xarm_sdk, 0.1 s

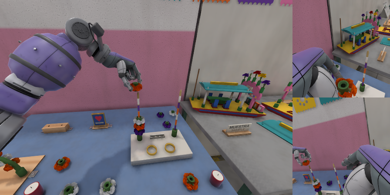R 311 -366 409, 17 76 -63, 98 -5 21, 96, tips 15 -12 123, 21 106 124, 4 106 125, -13 107 122. L 592 -8 319, -31 -39 -86, -77 64 -2, 25, tips 15 -19 125, 15 -72 125, 7 -44 65, -11 -42 58. Base. Head -6 26. Camera 212 -10 448, 90 -9 -43, -10 -99 0
right.set_servo_cartesian([310.8, -366.2, 408.6, 161.8, -48.7, 100.9])
right.set_gripper_position(850)
right.move_thumb(15.0, -12.1, 123.1)
right.move_index(21.1, 105.7, 124.2)
right.move_middle(4.0, 106.3, 125.3)
right.move_ring(-12.5, 106.7, 121.6)
left.set_servo_cartesian([591.9, -8.2, 318.5, -178.9, -30.2, -130.7])
left.set_gripper_position(217)
left.move_thumb(14.7, -18.6, 124.6)
left.move_index(14.8, -72.1, 125.3)
left.move_middle(6.7, -44.1, 64.6)
left.move_ring(-10.6, -41.9, 57.8)
base.move(0.0, 0.0, 0.0)
head.move(-6.0, 25.7)

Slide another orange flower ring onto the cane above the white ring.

right.set_servo_cartesian([310.8, -365.9, 408.8, 161.8, -48.7, 101.0])
right.move_thumb(14.9, -12.0, 123.1)
left.set_servo_cartesian([599.1, -16.6, 320.1, -178.4, -30.2, -130.1])
left.set_gripper_position(87)
left.move_thumb(14.9, -24.9, 123.9)
left.move_index(15.5, -65.9, 124.3)
left.move_middle(6.7, -44.1, 64.5)
left.move_ring(-10.6, -42.0, 57.8)
base.move(0.0, 0.2, 0.0)
head.move(-5.9, 25.8)
